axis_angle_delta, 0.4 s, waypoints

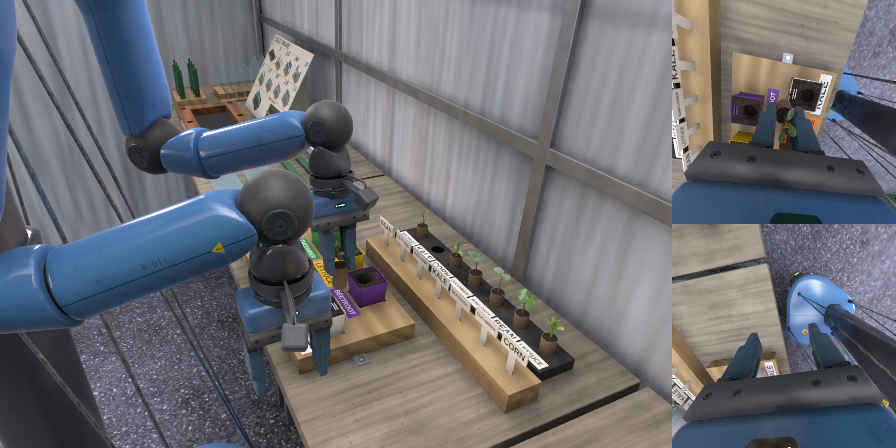R 259 -222 1002, 0 0 -100, -98 -17 0, 67. L 375 -3 992, 3 -16 -99, -99 -17 0, 24. Base. Camera 218 -656 1457, 20 84 -50, 97 -23 -1

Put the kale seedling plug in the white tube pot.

right position: 0.0 0.0 0.0
left position: -3.7 -2.5 -1.9; rotation: -0.90 0.40 -0.20 0.3; gripper: 2.3
base: 0.0 0.0 0.0
